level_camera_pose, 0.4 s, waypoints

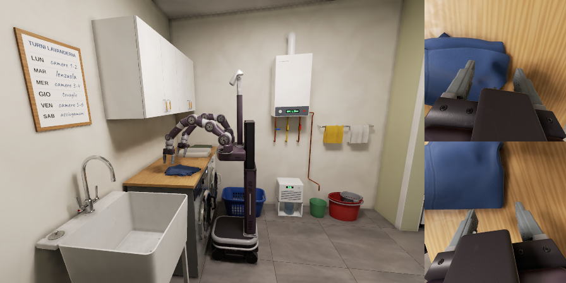R -334 491 1837, -21 83 -51, -94 -3 34, 68. L -407 498 1622, -8 98 -16, -95 -3 30, 69. Base. Camera 1484, -1 19 98, 100 3 0
R417623709479583449406497534068 L398625655492598484405497530069 B500500500

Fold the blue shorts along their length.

R413629704479583448409502540062 L395630657495598483405501532065
